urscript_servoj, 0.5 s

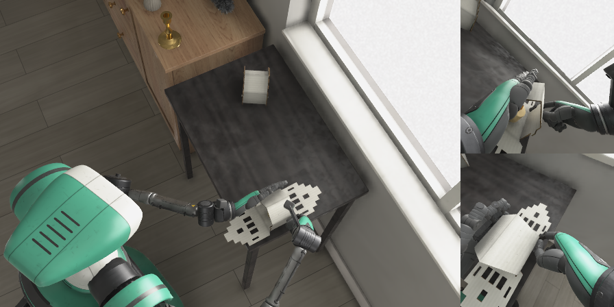R joints 60 47 -27 89 69 -91 36, 581 -260 833, -34 42 -84, 92 -5 -40, 0, tips 33 79 94, 29 110 121, 5 40 64, -10 38 59, -22 37 55. L joints 47 0 -57 93 -24 -43 133, 584 -216 883, 39 -90 -17, -92 -40 1, 30, tips 55 -104 74, 27 -143 97, 4 -154 102, -18 -145 97, -40 -122 85. Torso joints 146. Base. Camera 116 -503 2450, 28 31 -91, 76 -65 2
servoj([1.0390, 0.8239, -0.4756, 1.5547, 1.2128, -1.5811, 0.6349]) # right
rq_move(255) # right
set_thumb([0.033, 0.079, 0.094]) # right
set_index([0.029, 0.110, 0.121]) # right
set_middle([0.005, 0.040, 0.064]) # right
set_ring([-0.010, 0.038, 0.059]) # right
set_little([-0.022, 0.037, 0.055]) # right
servoj([0.8260, -0.0044, -0.9888, 1.6241, -0.4197, -0.7586, 2.3292]) # left
rq_move(176) # left
set_thumb([0.055, -0.104, 0.074]) # left
set_index([0.027, -0.143, 0.097]) # left
set_middle([0.004, -0.154, 0.102]) # left
set_ring([-0.018, -0.145, 0.097]) # left
set_little([-0.040, -0.122, 0.085]) # left
set_torso([0.146])
set_base([0.000, 0.000, 0.0000])

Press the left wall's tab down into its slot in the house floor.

servoj([1.0407, 0.8149, -0.4902, 1.5509, 1.1972, -1.5945, 0.6706]) # right
set_thumb([0.033, 0.077, 0.095]) # right
set_index([0.026, 0.113, 0.120]) # right
servoj([0.8160, -0.0099, -0.9799, 1.6037, -0.4216, -0.7157, 2.3457]) # left
rq_move(177) # left
set_index([0.027, -0.143, 0.098]) # left
set_little([-0.040, -0.122, 0.086]) # left
set_base([0.000, 0.000, -0.0001])
